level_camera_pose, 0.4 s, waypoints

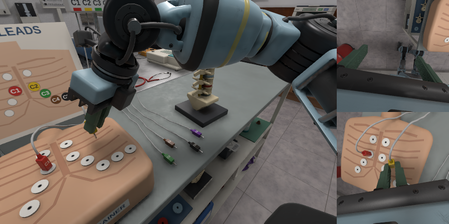R -149 193 249, -48 88 2, 32 15 93, 12. L -420 51 -54, 0 100 0, 84 0 54, 110. Base. Head -32 33. Camera 338, 0 55 83, 100 0 0
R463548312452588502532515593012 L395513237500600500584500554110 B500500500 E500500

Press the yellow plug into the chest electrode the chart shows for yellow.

R455552305432573508513501599000 B500501500
